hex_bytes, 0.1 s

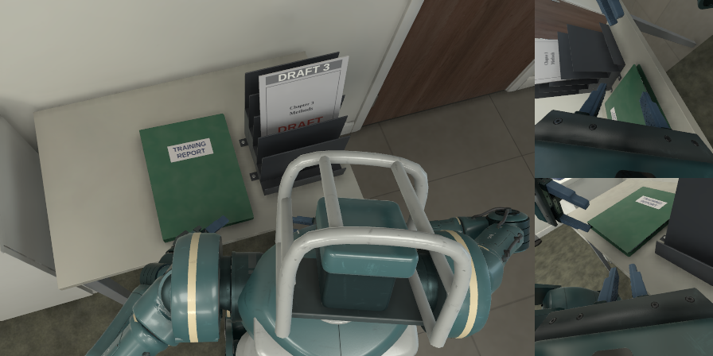R 113 1153 332, -82 50 27, 31 1 95, 20. L -68 1126 312, 55 51 66, -37 86 -35, 59. Base. Camera 1235, 4 93 37, 100 -5 0

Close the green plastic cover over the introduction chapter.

800800800800800800D1780080080080080A805758800800800
